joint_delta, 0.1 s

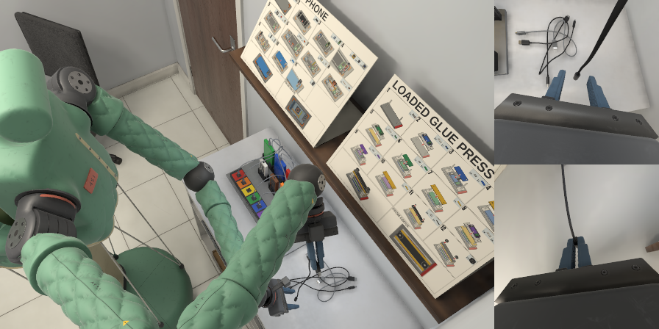R joints 126 43 -124 110 82 -110 -41, 751 -359 622, 8 -70 -71, 99 11 0, 7. L joints 40 -6 -72 80 -6 -89 78, 729 -316 146, 67 7 -74, 11 -99 0, 42. Torso joints 916. Base. Camera 578 -699 1625, 3 54 -84, 100 -9 -3

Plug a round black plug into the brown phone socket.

R500500500500500500500493 L501500501497501503499500 B500500500
